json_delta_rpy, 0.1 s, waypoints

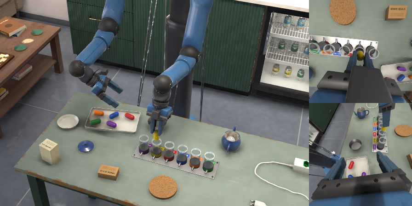R 544 52 199, -35 68 -64, 89 45 0, 94. L 586 292 149, 25 4 -97, 15 -99 0, 24. Base. Camera 1713 1006 1403, -65 -42 -64, -55 84 1

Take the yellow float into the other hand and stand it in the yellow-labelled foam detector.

{"right": {"position": {"x": 0.3, "y": -0.1, "z": -0.1}, "rotation": {"roll": 0.0, "pitch": 0.0, "yaw": 0.2}}, "left": {"position": {"x": 1.2, "y": 0.8, "z": -22.6}, "rotation": {"roll": -0.5, "pitch": -0.1, "yaw": 0.0}, "grip": 0.00}, "base": {"forward": 0.4, "left": 0.5, "turn_left": 0.0}}
